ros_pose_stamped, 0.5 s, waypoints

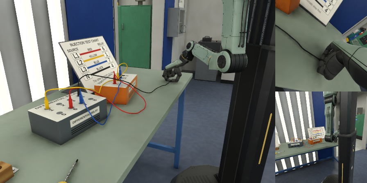R 211 -351 -4, -3 -4 -100, 76 -65 0, 0, tips 22 45 126, 25 69 128, 8 53 76, -13 51 68. Base. Camera 584 905 400, -11 -93 -34, -99 12 0
pose: {position: {x: 0.2113, y: -0.3510, z: -0.0038}, orientation: {x: 0.908, y: 0.418, z: -0.024, w: 0.013}}
gripper: {position: 0.0000}
thumb: {thumb_x: 0.0223, thumb_y: 0.0453, thumb_z: 0.1259}
index: {index_x: 0.0246, index_y: 0.0694, index_z: 0.1285}
middle: {middle_x: 0.0078, middle_y: 0.0534, middle_z: 0.0765}
ring: {ring_x: -0.0133, ring_y: 0.0507, ring_z: 0.0677}
base: {forward: 0.0000, left: 0.0000, turn_left: 0.000}

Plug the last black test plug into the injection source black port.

pose: {position: {x: 0.2212, y: -0.3522, z: 0.0362}, orientation: {x: 0.908, y: 0.418, z: -0.027, w: 0.011}}
thumb: {thumb_x: 0.0247, thumb_y: 0.0604, thumb_z: 0.1179}
index: {index_x: 0.0277, index_y: 0.0529, index_z: 0.1193}
middle: {middle_x: 0.0078, middle_y: 0.0534, middle_z: 0.0763}
ring: {ring_x: -0.0138, ring_y: 0.0514, ring_z: 0.0674}
